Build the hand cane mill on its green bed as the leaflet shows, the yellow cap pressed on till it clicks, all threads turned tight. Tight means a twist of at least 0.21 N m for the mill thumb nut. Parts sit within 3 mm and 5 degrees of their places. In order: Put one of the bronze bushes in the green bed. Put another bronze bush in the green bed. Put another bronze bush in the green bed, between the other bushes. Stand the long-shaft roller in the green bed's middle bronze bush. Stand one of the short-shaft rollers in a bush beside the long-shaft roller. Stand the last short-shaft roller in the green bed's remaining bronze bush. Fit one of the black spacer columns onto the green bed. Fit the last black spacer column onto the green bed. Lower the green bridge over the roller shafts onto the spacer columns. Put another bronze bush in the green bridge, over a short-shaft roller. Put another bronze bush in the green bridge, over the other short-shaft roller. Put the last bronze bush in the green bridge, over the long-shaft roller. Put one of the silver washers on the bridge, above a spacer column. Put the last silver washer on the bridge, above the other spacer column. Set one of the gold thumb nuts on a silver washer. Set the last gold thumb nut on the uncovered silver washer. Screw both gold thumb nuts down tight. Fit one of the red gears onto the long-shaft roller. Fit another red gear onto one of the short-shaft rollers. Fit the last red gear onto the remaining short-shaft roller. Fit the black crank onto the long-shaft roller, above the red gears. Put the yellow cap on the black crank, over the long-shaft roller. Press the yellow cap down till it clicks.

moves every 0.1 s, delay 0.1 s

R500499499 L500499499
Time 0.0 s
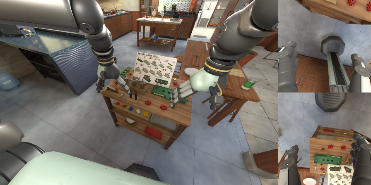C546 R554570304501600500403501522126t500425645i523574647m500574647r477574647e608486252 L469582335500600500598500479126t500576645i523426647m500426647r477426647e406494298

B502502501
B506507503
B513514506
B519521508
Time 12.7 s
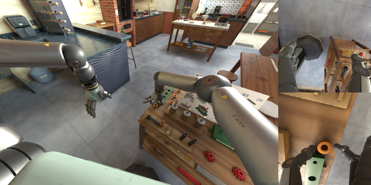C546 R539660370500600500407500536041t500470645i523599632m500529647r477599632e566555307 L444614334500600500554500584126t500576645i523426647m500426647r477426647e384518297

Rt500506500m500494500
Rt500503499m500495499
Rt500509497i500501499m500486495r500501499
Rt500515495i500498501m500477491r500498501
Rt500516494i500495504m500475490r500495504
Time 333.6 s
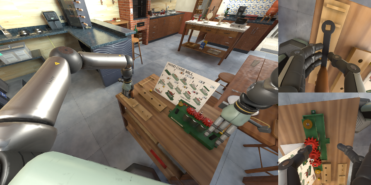C546 R600609299500600500425500434060t500460645i523603629m500538647r477602629e640524240 L481639380499600502555499583010t500515644i523488647m500487646r477487646e430539331

L518461469499479499500e500474495
L518462470499480500500e504471494
L518461469499480500500e507464491
L518462469499480500500t500479490i500514494e509465490
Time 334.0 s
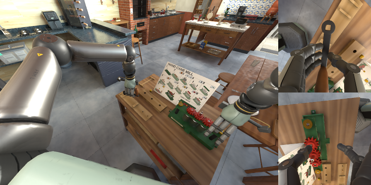C546 R600609299500600500425500434060t500460645i523603629m500538647r477602629e640524240 L489623367501600501526499596010t500515644i523488647m500487646r477487646e430525327

L517464471499481500500e509470490
L513471476499484500500e508477492
L510477482499488500500e507484494
L504488490499493500500
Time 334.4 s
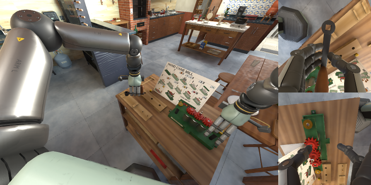C546 R600609299500600500425500434060t500460645i523603629m500538647r477602629e640525240 L496609356500600501501499600010t500515644i523488647m500487646r477487646e432514324

hold
hold
L499499500
hold
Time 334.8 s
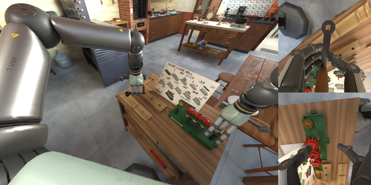C546 R600609299500600500425500434060t500460645i523603629m500538647r477602629e640524240 L497607355500600500496500600010t500515644i523488647m500487646r477487646e432514323

B500500494
B500500485
B500500473
B500500462
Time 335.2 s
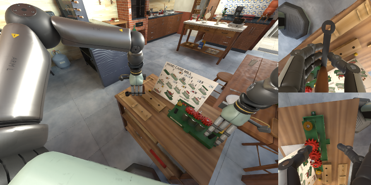C546 R600609299500600500425500434060t500460645i523603629m500538647r477602629e641524240 L497607355500600500496500600010t500515644i523488647m500487646r477487646e433514323

B500500453
B500500445
B500500437
B500500431
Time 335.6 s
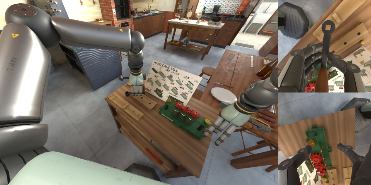C546 R600609299500600500425500434060t500460645i523603629m500538647r477602629e640524240 L497607355500600500497500600010t500515644i523488647m500487646r477487646e432514323

B500500426
B500500424
B500500422
B500500423
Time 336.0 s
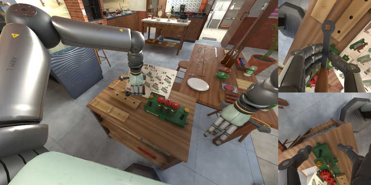C546 R600609299500600500425500434060t500460645i523603629m500538647r477602629e641524236 L497607355500600500497500600010t500515644i523488647m500487646r477487646e436514325

B500500424
B500500426
B500500432
B500500438
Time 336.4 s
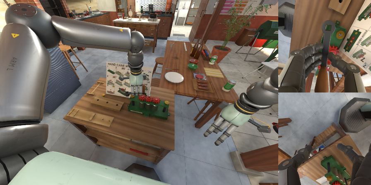C546 R600609299500600500425500434060t500460645i523603629m500538647r477602629e640524240 L497607355500600500497500600010t500515644i523488647m500487646r477487646e432514323

Lt500479491i500515493m500514494r500510496 B500500446
B500501455
B500501465
B500500475
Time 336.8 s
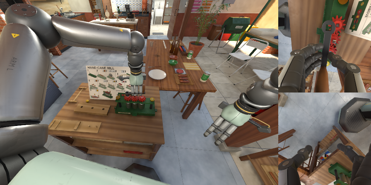C546 R600609299500600500425500434060t500460645i523603629m500538647r477602629e640524239 L497607355500600500497500600010t500516645i523489646m500488646r477487646e433514324

L498499499 B500500486
hold
hold
hold
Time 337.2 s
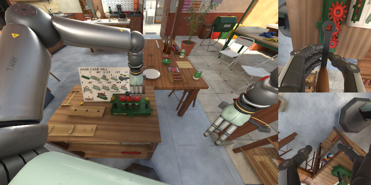C546 R600609299500600500425500434060t500460645i523603629m500538647r477602629e640524240 L497607355500600500497500600010t500516645i523489646m500488646r477487646e432514323

hold
hold
L500502499501500499500
L500505499
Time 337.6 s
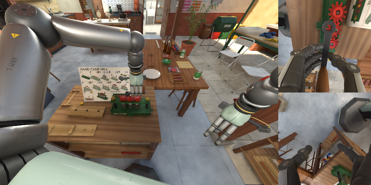C546 R600609299500600500425500434060t500460645i523603629m500538647r477602629e640524240 L497607355500600500497500600010t500516645i523489646m500488646r477487646e432514323

L499504499501501499500
hold
hold
hold
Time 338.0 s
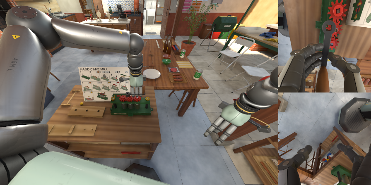C546 R600609299500600500425500434060t500460645i523603629m500538647r477602629e640524240 L498608355502600501497499600010t500516645i523489646m500488646r477487646e432515324

L503500509503497501500
L506502518506495503500
L505505515
L503506509502498501500
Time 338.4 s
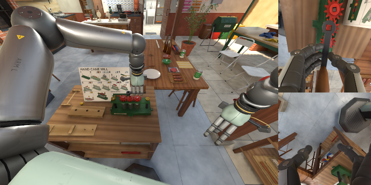C546 R600609299500600500425500434060t500460645i523603629m500538647r477602629e640524240 L499609360499600506493494600010t500516645i523489646m500488646r477487646e437516325

L500507504
L498509500
L498510498
L499510499
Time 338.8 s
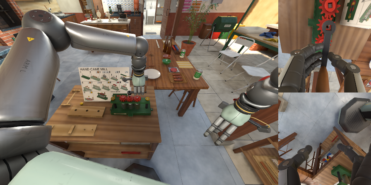C546 R600609299500600500425500434060t500460645i523603629m500538647r477602629e640524240 L500613362498600507492493599010t500516645i523489646m500488646r477487646e437517325

L499506500
hold
hold
hold
